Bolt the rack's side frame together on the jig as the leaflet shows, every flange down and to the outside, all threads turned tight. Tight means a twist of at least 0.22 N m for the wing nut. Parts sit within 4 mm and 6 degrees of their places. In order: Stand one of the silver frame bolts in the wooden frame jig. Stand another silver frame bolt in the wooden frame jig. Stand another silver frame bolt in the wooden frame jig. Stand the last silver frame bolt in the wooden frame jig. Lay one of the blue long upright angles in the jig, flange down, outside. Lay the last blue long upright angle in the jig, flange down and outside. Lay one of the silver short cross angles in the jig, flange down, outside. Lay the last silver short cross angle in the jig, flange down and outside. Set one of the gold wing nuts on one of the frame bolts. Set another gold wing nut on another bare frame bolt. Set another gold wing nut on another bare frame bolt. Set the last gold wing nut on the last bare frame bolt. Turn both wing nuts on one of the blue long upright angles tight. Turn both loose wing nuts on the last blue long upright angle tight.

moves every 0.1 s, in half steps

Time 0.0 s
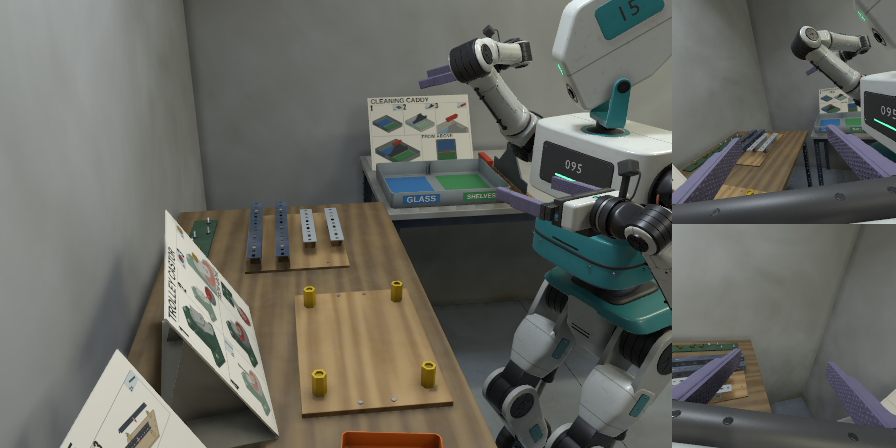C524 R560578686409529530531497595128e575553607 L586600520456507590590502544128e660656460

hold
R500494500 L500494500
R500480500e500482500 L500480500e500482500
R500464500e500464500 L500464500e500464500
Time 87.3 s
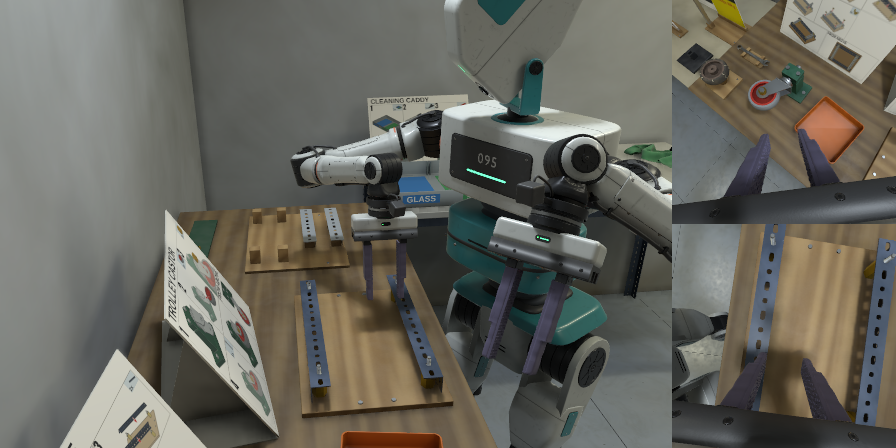C524 R517659521502598481400500491053e480612596 L548616404468586462423500564042e631598418

R426496574506500501500
R426496578506500501500
R429496580506500501500
R435498583506500501500
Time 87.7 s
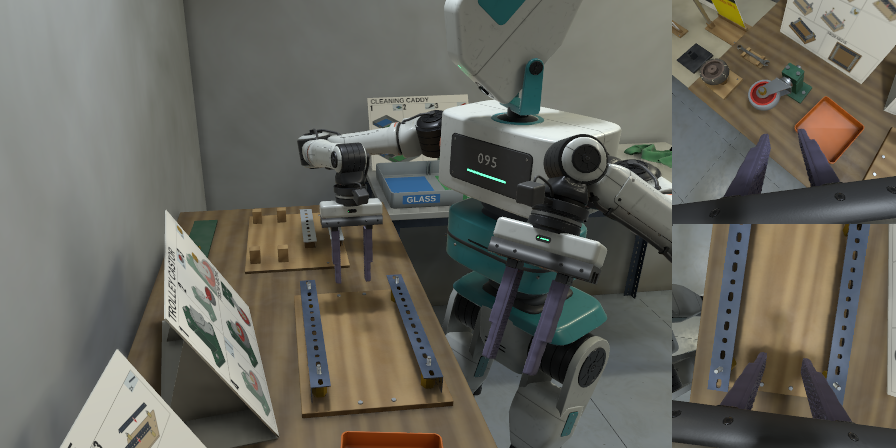C524 R501658538502599485400500491053e483608619 L548616404468586462423500564042e631598418

R441498586506500501500
R446498591506500501500
R452498594506500501500
R459500597506500501500
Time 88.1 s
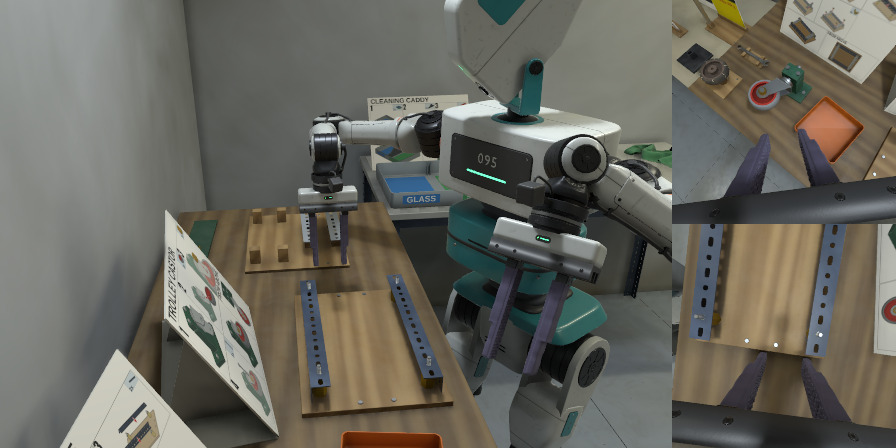C524 R489658557502599488400500490053e492602640 L548616404468587462423500564042e631598418

R467500600506500501500
R479500602506500501500
R486500605506500501500
R492502606506500501500
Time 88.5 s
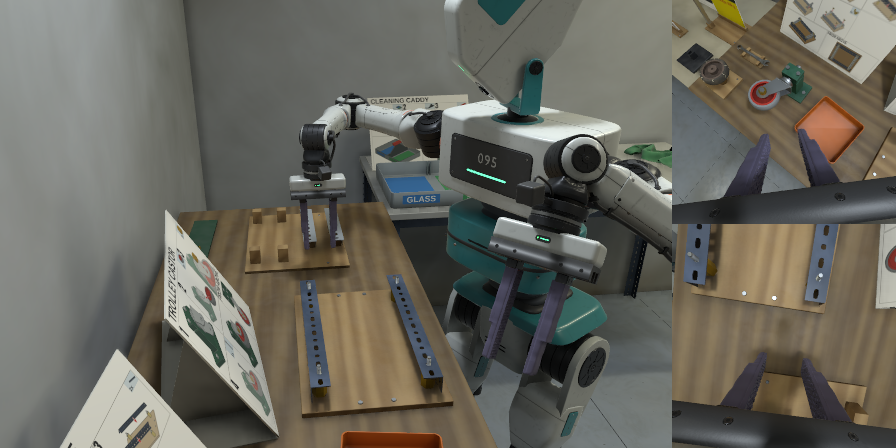C524 R484658579501600492400500490053e508592656 L548616404468587462423500564042e631598418

R500502605506500501500
R507502604506500501500e592456546
R513502605e594460534
R517504604504500501500e595460526
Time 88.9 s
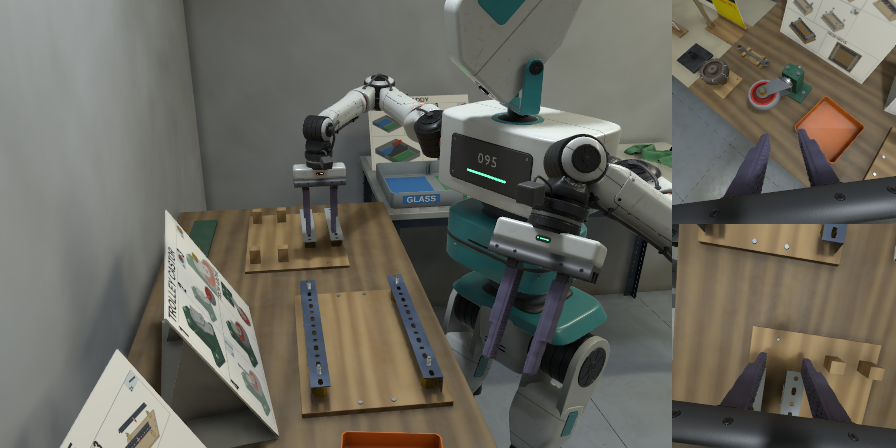C524 R485659602501600495400500490053e529582666 L548616404468587462423500564042e631598418

R519504604506500501500e594464520
R523504603506500501500e589472511
R523504601506500499500
R521504592
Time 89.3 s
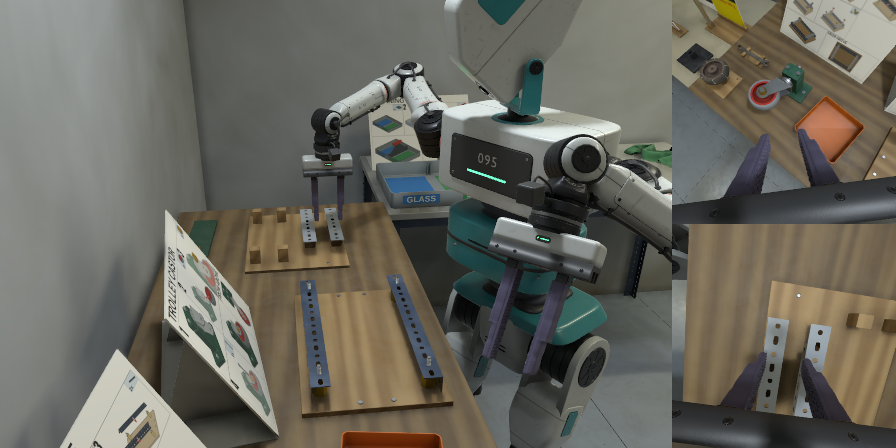C524 R490660625500600498401500490053e549575669 L548616404468587462423500564042e631598418

R517504575504500501500
R512502542
R504500515
hold
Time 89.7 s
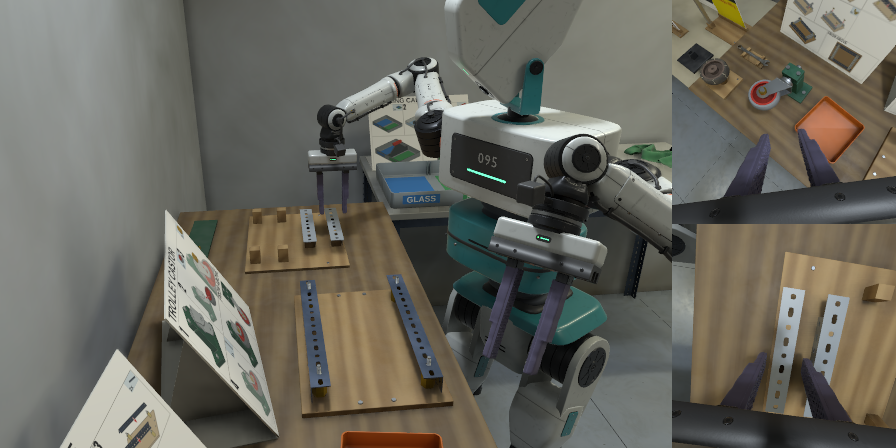C524 R492660635500600499401500490053e557572669 L548616404468586462423500564042e631598418

hold
R500524498502502498500
R500546498
R500552500
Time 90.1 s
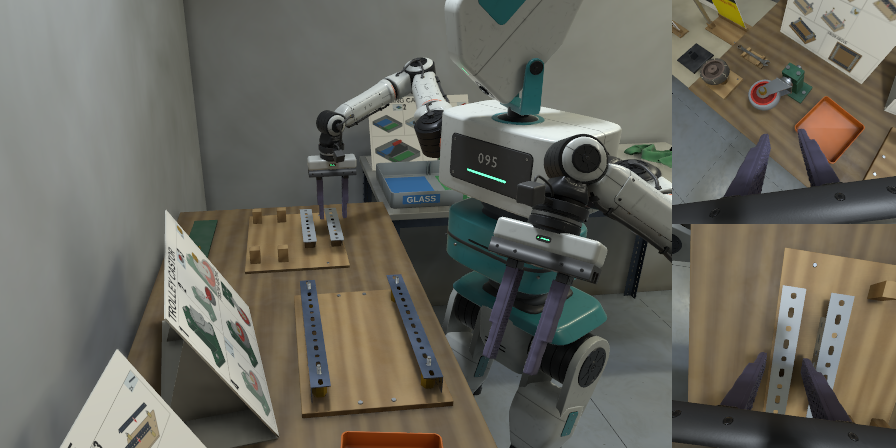C524 R492665635501600501400501491053e554573669 L548616404468586462423500564042e631598418

R500544500e489512504
R500532500
R500520500
R500510500
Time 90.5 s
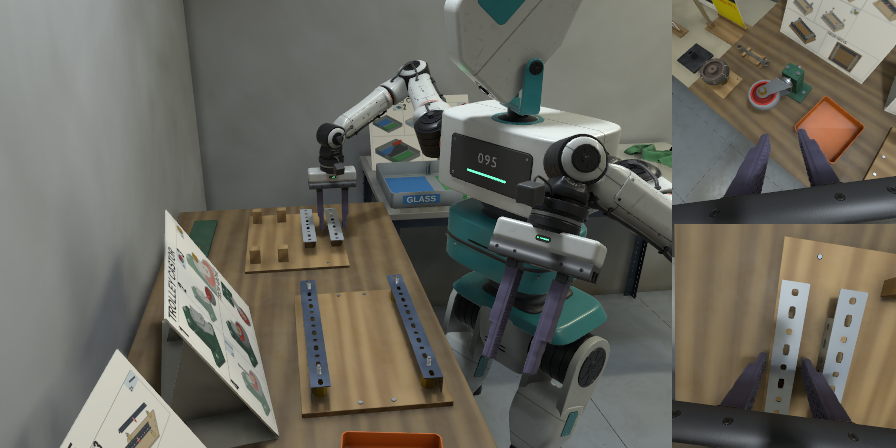C524 R492673635501600501400501491053e551575669 L548616404468586462423500564042e631598418

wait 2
R500500500500500500460
R500500500500500500460
R500500500500500500460
hold
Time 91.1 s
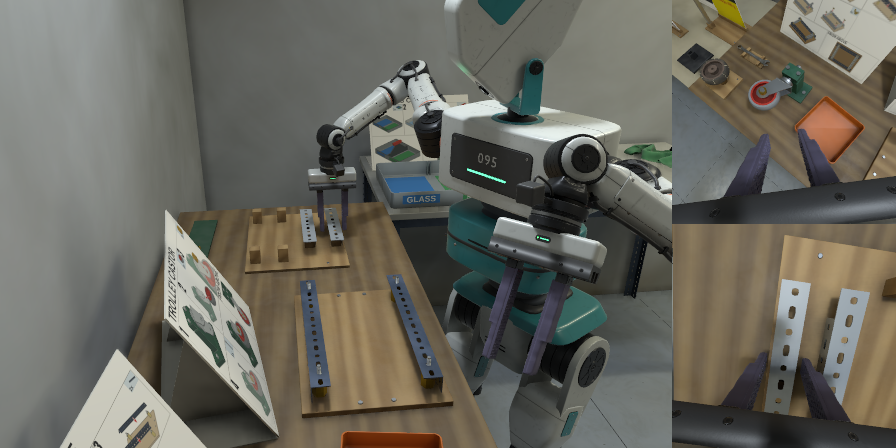C524 R492673635500600501400500491040e551575669 L548616404468586462423500564042e631598418

R500500500500500500460
R500500500500500500466
hold
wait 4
R500468500
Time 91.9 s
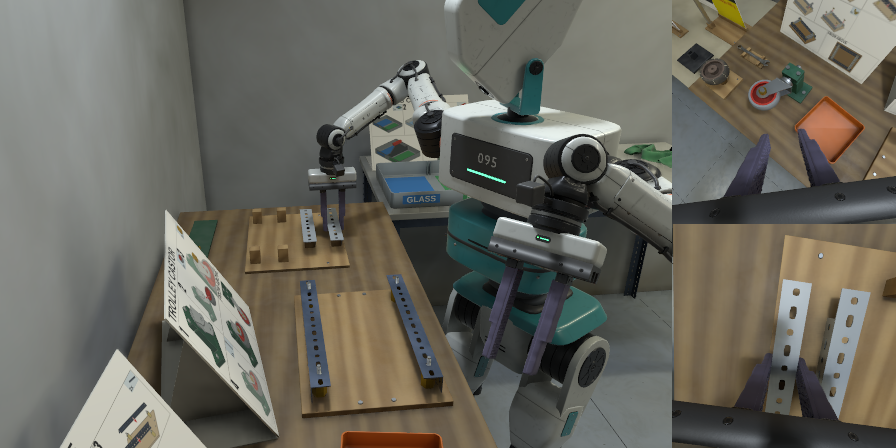C524 R492673635501600501400501491034e551575669 L548616404468586462423500564042e631598418

R499438494500502500500
R494436461500510502500
R489452424500520502500
R488472401500526500500
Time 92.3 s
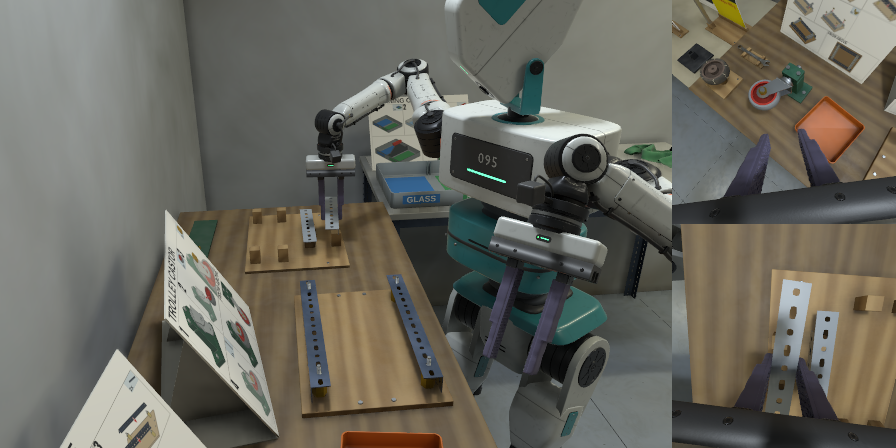C524 R491660624500600501400500501034e550573669 L548616404468586462423500564042e631598418

R490486391500526500500e412530495
R490492389498526500500e399542487
R488492389498528500500
R491492387498528500500
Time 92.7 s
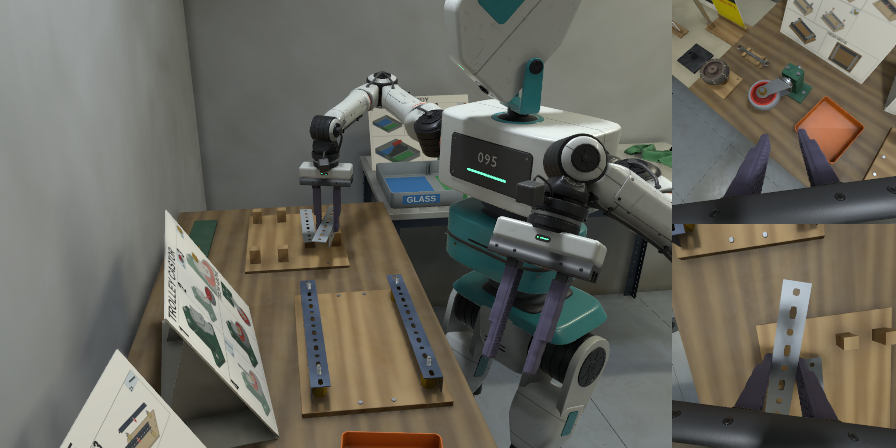C524 R489658600501600501402501521034e528581666 L548615404468586462423500564042e631598418

R495494388500528502500
R495494388500530502500
R497494388498530500500
R499494389498528500500
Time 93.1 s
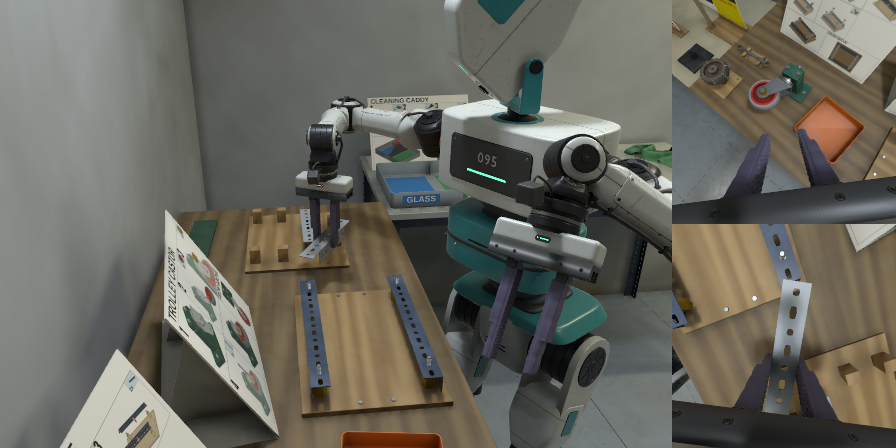C524 R488657576501600501409500542034e503595652 L548616404468586462423500564042e632598418

R501494387498528502500
R505496387500528502500
R507496388500528500500e437534383
R509496388498530500500e450512389
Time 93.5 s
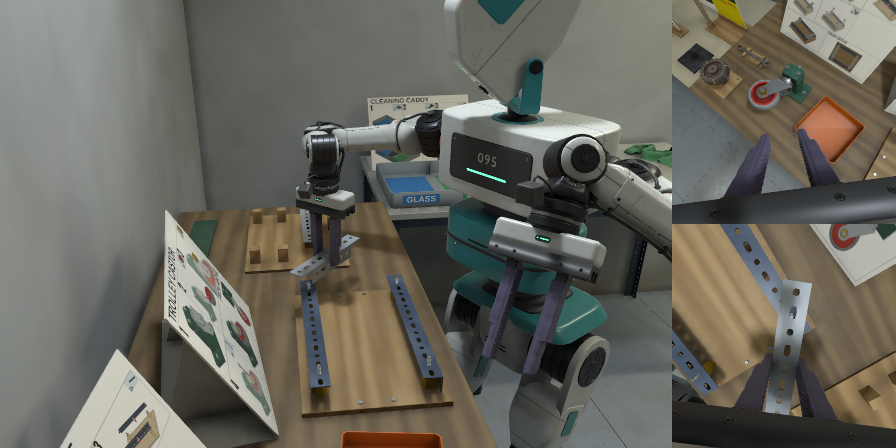C524 R489656551501600501420500560034e486606627 L548616404468586461423500564042e631598418

R511496388498530502500e460496391
R515496389498528502500e468482390
R519496390498528500500e478480392
R521496390498528500500e488476391
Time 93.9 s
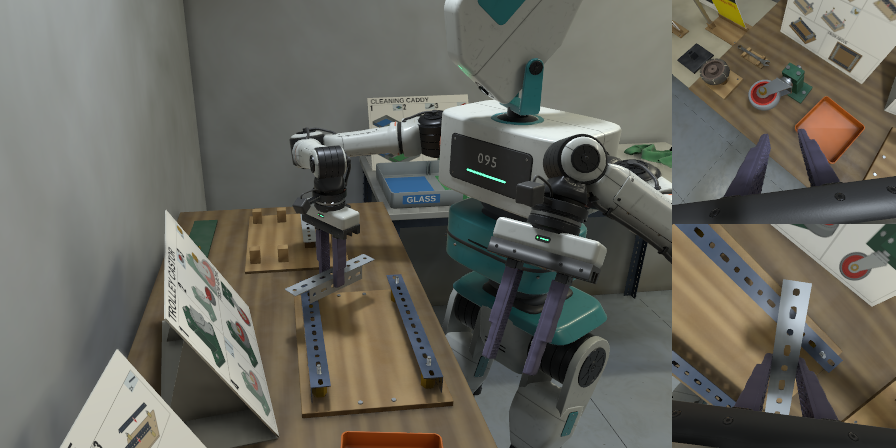C524 R492656527501600501436499576034e478604602 L548615404468586462423500564042e631598418

R520498392498528500500e495476396
R522498392498528502500
R526498391498528502500
R528498391498526500500
